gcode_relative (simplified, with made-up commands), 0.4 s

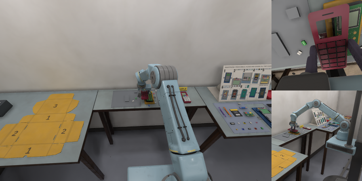R 713 104 867, 15 0 -99, 0 -100 0, 57. Camera 23 181 1536, 73 -4 -68, -5 -100 0

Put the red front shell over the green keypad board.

G91 G1 X-1.2 Y-56.6 Z-4.1 A0.0 B0.0 C0.0 S52.8
